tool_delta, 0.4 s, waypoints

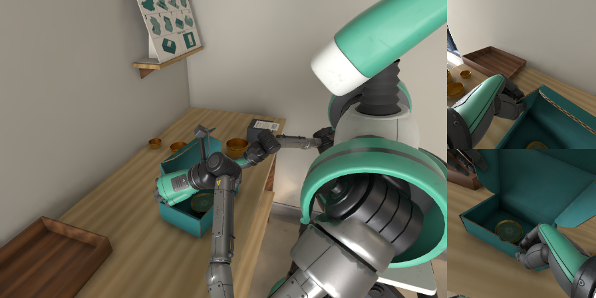R 6 572 653, -15 94 -31, -91 -1 42, 0, tips 14 38 124, 18 51 124, 3 50 125, -12 49 122, -27 48 109. L -163 459 551, -31 71 64, 90 0 43, 0, tips 14 -40 123, 19 -54 125, 4 -53 124, -12 -56 120, -28 -51 109. Base. Camera 628, -1 52 85, 100 1 0

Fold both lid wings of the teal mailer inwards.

R501499501500500500500t503527488i501488494m501494497r500495498l500500500 L504512504505499495500t507476489i500521491m500503499r500500500l500500500 B500501500
